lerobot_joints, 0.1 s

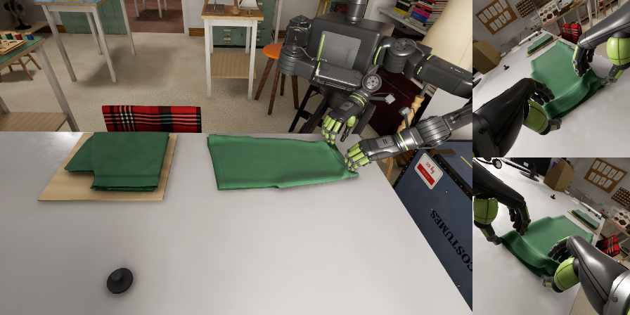R joints 85 -23 -99 91 -137 110 -47, 372 197 49, 25 11 -96, 92 -35 20, 43, tips 15 18 124, 21 76 126, 4 76 125, -13 77 122, -28 79 109. L joints 61 80 -68 104 119 -47 -36, 441 298 46, -2 -26 -97, -68 72 -18, 43, tips 15 -18 124, 21 -76 125, 4 -76 125, -13 -77 122, -27 -79 109. Torso joints 269. Base. Camera 1202 419 618, -58 -49 -66, -67 75 3
{"right_j1.pos": 85.5, "right_j2.pos": -22.9, "right_j3.pos": -98.9, "right_j4.pos": 90.9, "right_j5.pos": -137.0, "right_j6.pos": 109.7, "right_j7.pos": -47.3, "right_grip.pos": 45, "right_thumb_x.pos": 14.8, "right_thumb_y.pos": 17.7, "right_thumb_z.pos": 124.1, "right_index_x.pos": 21.2, "right_index_y.pos": 76.2, "right_index_z.pos": 125.5, "right_middle_x.pos": 3.9, "right_middle_y.pos": 76.0, "right_middle_z.pos": 125.0, "right_ring_x.pos": -12.5, "right_ring_y.pos": 76.8, "right_ring_z.pos": 121.6, "right_little_x.pos": -27.9, "right_little_y.pos": 79.0, "right_little_z.pos": 109.5, "left_j1.pos": 60.7, "left_j2.pos": 79.7, "left_j3.pos": -68.3, "left_j4.pos": 103.8, "left_j5.pos": 118.6, "left_j6.pos": -47.4, "left_j7.pos": -36.0, "left_grip.pos": 45, "left_thumb_x.pos": 15.0, "left_thumb_y.pos": -17.7, "left_thumb_z.pos": 124.1, "left_index_x.pos": 21.0, "left_index_y.pos": -75.7, "left_index_z.pos": 125.0, "left_middle_x.pos": 4.1, "left_middle_y.pos": -76.2, "left_middle_z.pos": 125.2, "left_ring_x.pos": -12.7, "left_ring_y.pos": -76.7, "left_ring_z.pos": 121.8, "left_little_x.pos": -27.4, "left_little_y.pos": -78.8, "left_little_z.pos": 109.4, "t1.pos": 269.0, "forward.pos": 0.0, "left.pos": 0.0, "turn_left.pos": 0.0}

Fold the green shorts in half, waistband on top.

{"right_j1.pos": 85.0, "right_j2.pos": -22.6, "right_j3.pos": -99.0, "right_j4.pos": 91.2, "right_j5.pos": -137.7, "right_j6.pos": 109.3, "right_j7.pos": -48.0, "right_grip.pos": 45, "right_thumb_x.pos": 15.0, "right_thumb_y.pos": 17.5, "right_thumb_z.pos": 124.0, "right_index_x.pos": 21.1, "right_index_y.pos": 76.1, "right_index_z.pos": 125.4, "right_middle_x.pos": 3.9, "right_middle_y.pos": 76.2, "right_middle_z.pos": 125.0, "right_ring_x.pos": -12.5, "right_ring_y.pos": 77.1, "right_ring_z.pos": 121.6, "right_little_x.pos": -27.9, "right_little_y.pos": 79.2, "right_little_z.pos": 109.5, "left_j1.pos": 60.5, "left_j2.pos": 79.6, "left_j3.pos": -68.4, "left_j4.pos": 103.6, "left_j5.pos": 118.7, "left_j6.pos": -47.3, "left_j7.pos": -36.3, "left_grip.pos": 45, "left_thumb_x.pos": 15.1, "left_thumb_y.pos": -17.5, "left_thumb_z.pos": 124.2, "left_index_x.pos": 21.0, "left_index_y.pos": -75.8, "left_index_z.pos": 125.0, "left_middle_x.pos": 4.1, "left_middle_y.pos": -75.8, "left_middle_z.pos": 125.3, "left_ring_x.pos": -12.7, "left_ring_y.pos": -76.4, "left_ring_z.pos": 121.8, "left_little_x.pos": -27.3, "left_little_y.pos": -79.0, "left_little_z.pos": 109.3, "t1.pos": 268.8, "forward.pos": 0.1, "left.pos": -0.1, "turn_left.pos": 0.0}
